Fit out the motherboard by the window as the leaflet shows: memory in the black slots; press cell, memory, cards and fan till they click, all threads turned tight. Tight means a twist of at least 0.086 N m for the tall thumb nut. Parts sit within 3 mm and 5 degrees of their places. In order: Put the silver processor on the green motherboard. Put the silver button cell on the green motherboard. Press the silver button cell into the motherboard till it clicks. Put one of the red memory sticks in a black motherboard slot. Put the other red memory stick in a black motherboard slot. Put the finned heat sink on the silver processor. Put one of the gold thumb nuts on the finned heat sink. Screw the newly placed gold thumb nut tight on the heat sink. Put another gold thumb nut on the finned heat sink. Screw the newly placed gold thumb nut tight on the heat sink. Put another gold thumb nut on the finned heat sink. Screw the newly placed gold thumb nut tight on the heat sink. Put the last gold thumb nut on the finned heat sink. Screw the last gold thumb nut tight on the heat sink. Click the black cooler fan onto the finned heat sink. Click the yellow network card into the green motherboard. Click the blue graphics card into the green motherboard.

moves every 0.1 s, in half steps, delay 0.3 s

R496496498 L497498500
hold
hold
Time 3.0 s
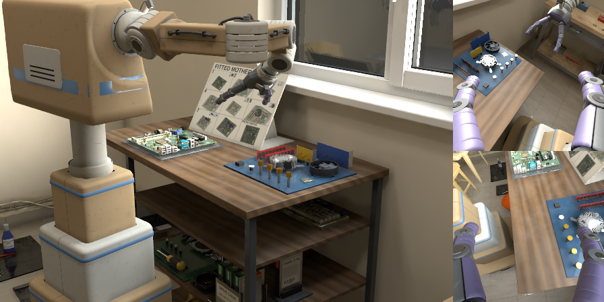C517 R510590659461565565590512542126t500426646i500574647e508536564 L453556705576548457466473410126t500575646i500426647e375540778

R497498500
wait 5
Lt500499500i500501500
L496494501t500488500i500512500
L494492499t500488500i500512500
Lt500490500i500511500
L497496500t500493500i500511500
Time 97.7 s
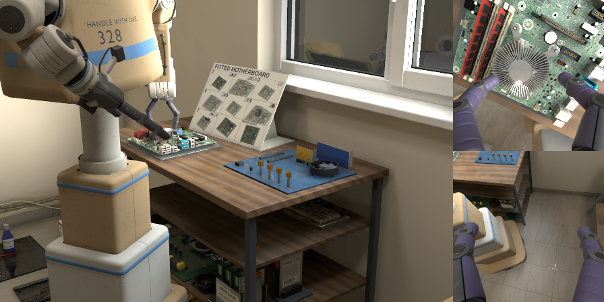C517 R456568518548565559570512430126t500426646i500574647e367516488 L442637777499599516592507461072t500544646i500456647e446587699

L584496430504498495500t500489500i500512500
L582498430500498492500t500488500i500506500
L580498429498500491500t500488500i500505500
L581498427495500488500t500498499i500505499e483496485
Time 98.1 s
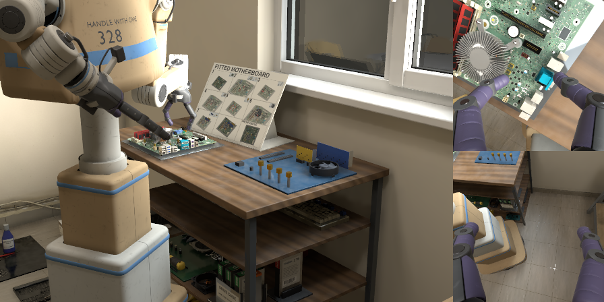C517 R456568518548565559570512430126t500426646i500574647e367516488 L459634763496597524592513463052t500539646i500470647e436587688

L581498425494498486500t500491497i500519495e494498486
L579496427492500485500t500496499i500505499e501500490
L576498428491500487500t500486496i500515494e505502497
L576498428489500488500t500501501i500496501e512504501
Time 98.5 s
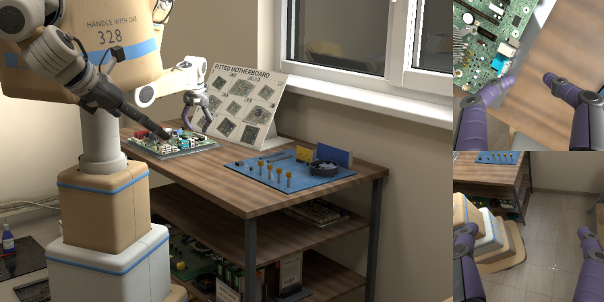C517 R456568518548565559570512430126t500426646i500574647e367516488 L476634748502597524593506464033t500527646i500478646e430586686

L577498426488502490500t500503502i500491503e517504505
L575498426488502490500t500505503
L575500426488502492500
L576502422488502497500
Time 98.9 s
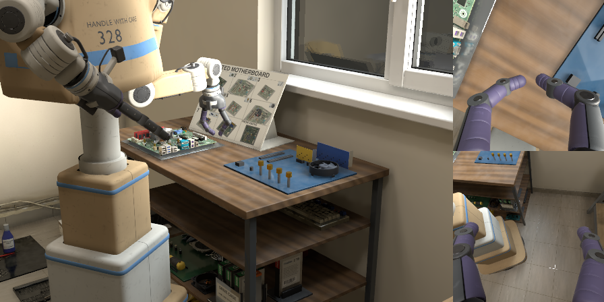C517 R456568518548565559570512430126t500426646i500574647e367516488 L493634732510598518593497464016t500519644i500487643e431586687

L574502421489504503500
L571504425488506507500
L569508424487506511500
L561512430488506513500
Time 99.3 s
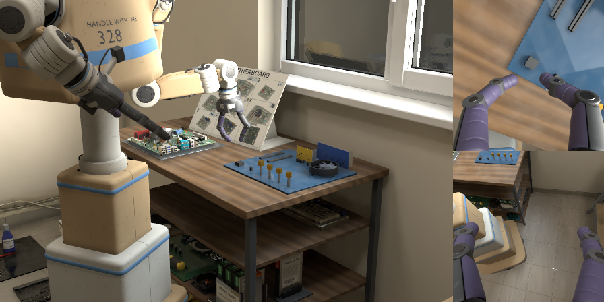C517 R456568518548565559570512430126t500426646i500574647e367516488 L509635715513599511592491463028t500522646i500478646e439587692

L550512439491506516500
L532518461492504512500
L515520483496502507500
L504514495
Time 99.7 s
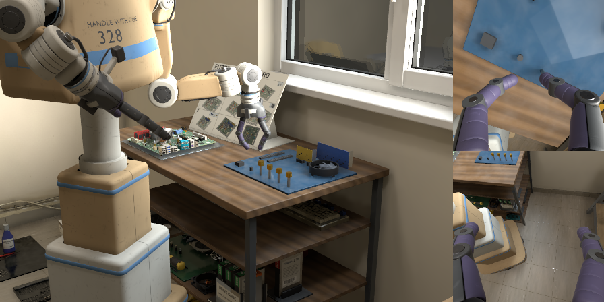C517 R456568518548565559570512430126t500426646i500574647e367515488 L523637699505600503591497460028t500522646i500478646e456587691

hold
L499498502
hold
L499500502
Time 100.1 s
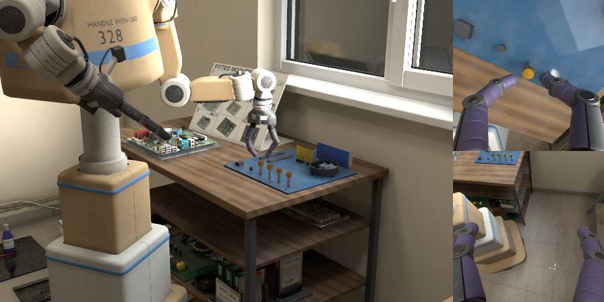C517 R456568518548565559570512430126t500426646i500574647e367515488 L526641694500600501591501458028t500522646i500478646e459587690

L498510501
L496518501498500499500
L498520501
L498520501
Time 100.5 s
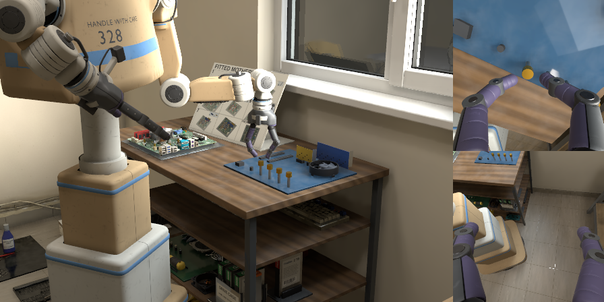C517 R456568518548565559570512430126t500426646i500574647e367515488 L526641694500600500591500458028t500522646i500478646e459587689

L499518502
L499516502
L499508504
hold
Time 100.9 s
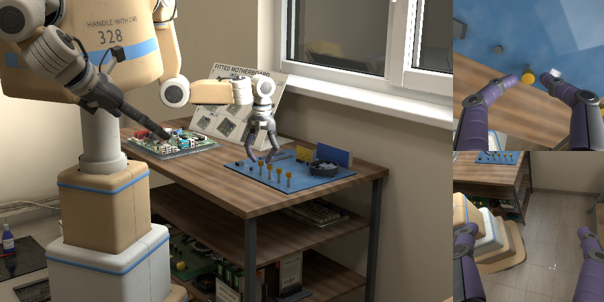C517 R456568518548565559570512430126t500426646i500574647e367515488 L525646694500600500591500458028t500522646i500478646e459587687

hold
hold
hold
Lt500495500i500505500
hold
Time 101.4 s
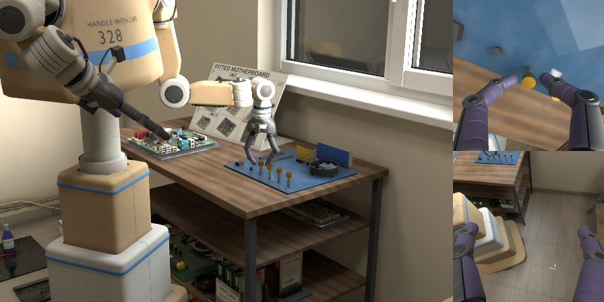C517 R456568518548565559570512430126t500426646i500574647e367515488 L525647694500600500591500458028t500522646i500478646e459587687

Lt500495500i500505500
Lt500495500i500505500
Lt500495500i500505500
Lt500499500i500501500
Lt500495497i500509496
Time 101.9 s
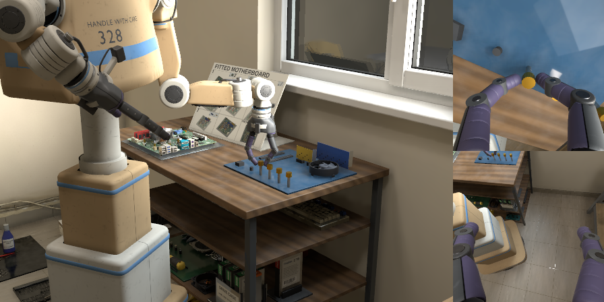C517 R456568518548565559570512430126t500426646i500574647e367515488 L525647694500600500591500458016t500516646i500483647e459587687

Lt500489495i500517492
Lt500485493i500522489
Li500521491
hold
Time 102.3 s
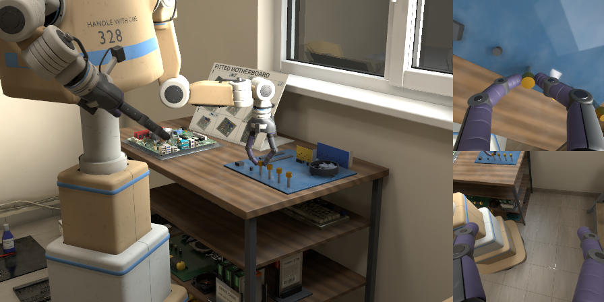C517 R456568518548565559570512430126t500426646i500574647e367515488 L525647694500600500591500458013t500515646i500485646e459587687

L499492502t500488495i500517493
L499484502t500493497i500511496
L499480502t500494498i500509497
L498476501
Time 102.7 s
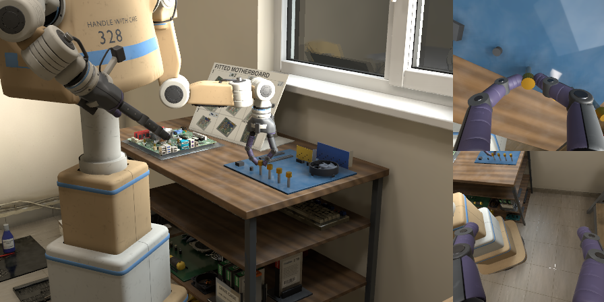C517 R456568518548565559570512430126t500426646i500574647e367515488 L525647694500600500591500458012t500514645i500486646e459587687

L499470502i500509497
L499468502
L499478502
hold
